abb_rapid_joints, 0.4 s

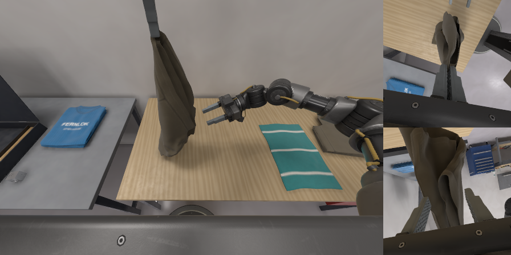R joints 77 43 -85 100 -32 37 60, 498 -66 1098, -20 92 -34, -98 -21 0, 60. L joints 157 -3 -138 78 -59 75 -100, 491 88 1403, 0 -1 -100, -99 -14 0, 3. Torso joints 808. Base. Head 0 52. Camera 126 0 1497, 62 0 -79, 0 -100 0
T_ROB_R: MoveAbsJ [76.8,42.7,-85.0,100.5,-32.4,36.6,59.7], vmax, fine, tool0;
T_ROB_R: g_MoveTo 59.7;
T_ROB_L: MoveAbsJ [156.7,-3.3,-138.0,77.7,-59.2,75.0,-100.0], vmax, fine, tool0;
T_ROB_L: g_MoveTo 3.4;
Set_torso [808.5];
Set_base [0.0,0.0,0.0];
Set_head [0.1,52.0];

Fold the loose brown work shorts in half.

T_ROB_R: MoveAbsJ [76.3,42.0,-85.0,100.7,-32.2,35.6,59.8], vmax, fine, tool0;
T_ROB_L: MoveAbsJ [156.8,-3.3,-138.1,77.7,-59.2,75.0,-100.1], vmax, fine, tool0;
T_ROB_L: g_MoveTo 2.1;
